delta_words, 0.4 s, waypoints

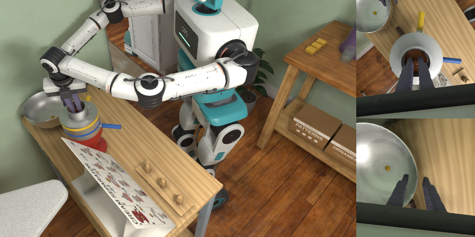R -493 919 915, -11 99 -3, 95 12 30, 36. L -366 742 708, -4 99 17, 97 0 23, 12. Base. Camera 1001, 2 74 67, 100 -3 0

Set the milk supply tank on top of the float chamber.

R right 0 tipaway 0 close 36 L down 1 tipaway 0 open 16 B500500500
